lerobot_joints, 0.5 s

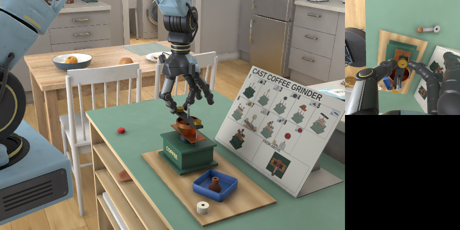R joints -12 38 8 102 -8 40 27, 700 208 970, 0 0 -100, 100 -4 0, 25, tips 0 -26 175, 30 106 171, 0 23 177, -30 106 170. Torso joints 566. Camera -69 -703 1445, 58 71 -39, 78 -63 0
{"j1.pos": -11.7, "j2.pos": 38.5, "j3.pos": 8.4, "j4.pos": 101.7, "j5.pos": -8.3, "j6.pos": 40.5, "j7.pos": 26.9, "grip.pos": 17, "thumb_x.pos": 0.0, "thumb_y.pos": -25.6, "thumb_z.pos": 175.4, "index_x.pos": 30.3, "index_y.pos": 106.2, "index_z.pos": 170.7, "middle_x.pos": 0.0, "middle_y.pos": 22.9, "middle_z.pos": 177.3, "ring_x.pos": -30.3, "ring_y.pos": 105.9, "ring_z.pos": 170.1, "t1.pos": 565.7}

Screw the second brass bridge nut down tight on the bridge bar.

{"j1.pos": -2.3, "j2.pos": 40.1, "j3.pos": 21.2, "j4.pos": 101.6, "j5.pos": -20.6, "j6.pos": 42.1, "j7.pos": -16.3, "grip.pos": 6, "thumb_x.pos": 0.0, "thumb_y.pos": -22.2, "thumb_z.pos": 176.0, "index_x.pos": 30.3, "index_y.pos": 125.2, "index_z.pos": 156.7, "middle_x.pos": 0.0, "middle_y.pos": 20.0, "middle_z.pos": 178.2, "ring_x.pos": -30.3, "ring_y.pos": 124.9, "ring_z.pos": 157.1, "t1.pos": 565.7}
